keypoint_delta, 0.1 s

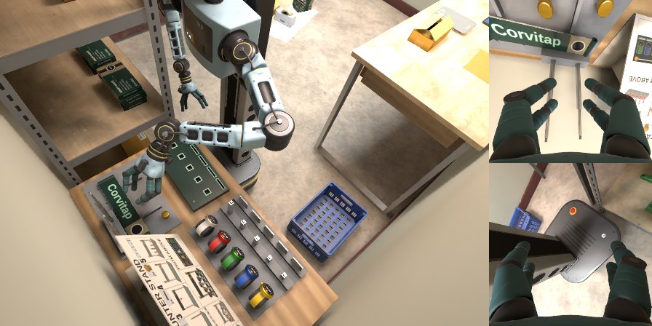R -156 1289 1140, 30 79 -53, -88 45 17, 112, tips 19 -66 131, 19 66 131, -19 66 131, -19 -66 131. L -245 863 409, -44 71 -56, 78 -1 -62, 39, tips 19 28 131, 19 -28 131, -19 -28 131, -19 28 131. Base. Camera 1880, 8 85 52, 100 -9 0

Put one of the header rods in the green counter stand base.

R501500501499500500499500500t500500500i500500500m500500500r500500500 L499501494503499497496499503t500501500i500500499m500500499r500500499
